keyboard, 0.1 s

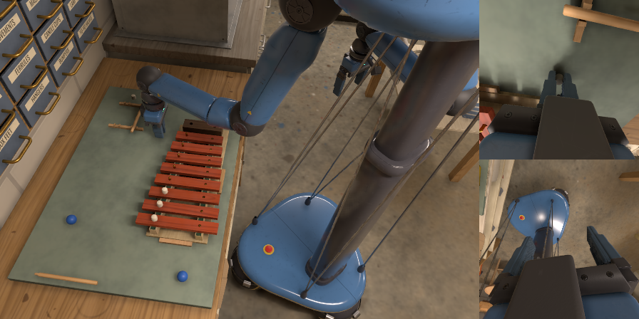R 412 803 962, 0 100 0, 83 0 56, 94. L -228 893 804, 0 100 0, 13 0 99, 14. Base. Camera 930, 3 79 61, 100 -4 0

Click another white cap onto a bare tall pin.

L> d2 r11 s8 x14
